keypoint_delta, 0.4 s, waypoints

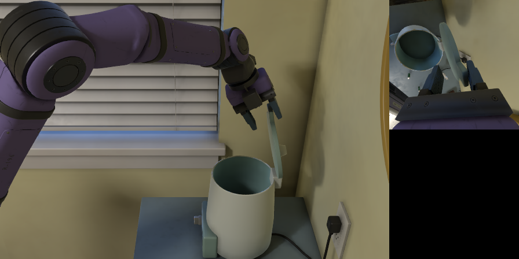R 159 548 877, 49 87 0, 87 -49 1, 50. Camera 1808, 0 55 83, 100 0 0

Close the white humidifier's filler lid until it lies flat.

R405551499543484500523469500
